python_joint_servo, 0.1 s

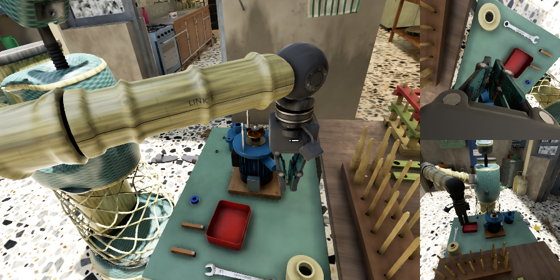R joints 118 29 69 81 -65 -88 -60, 844 -116 230, -1 0 -100, -96 -29 1, 8. Torso joints 448. Camera 891 -493 597, -42 71 -57, 89 43 -13
arm.servo_j([2.054, 0.506, 1.211, 1.411, -1.139, -1.542, -1.045])
arm.gripper.move(0.008)
torso.move(0.448)

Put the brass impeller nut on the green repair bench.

arm.servo_j([2.034, 0.508, 1.130, 1.447, -1.141, -1.443, -0.616])
arm.gripper.move(0.000)
